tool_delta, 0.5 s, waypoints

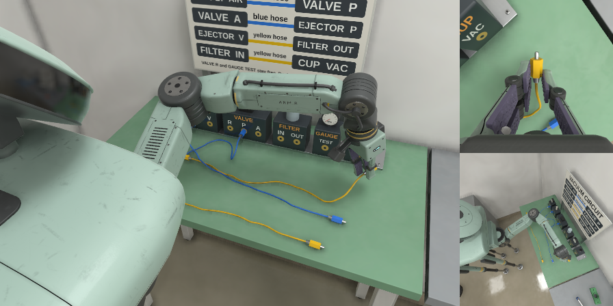R 293 612 637, 28 95 16, 45 2 -89, 14. Base. Camera 699, -4 65 76, 100 6 0

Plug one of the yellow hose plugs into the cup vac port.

R509463508505485459486
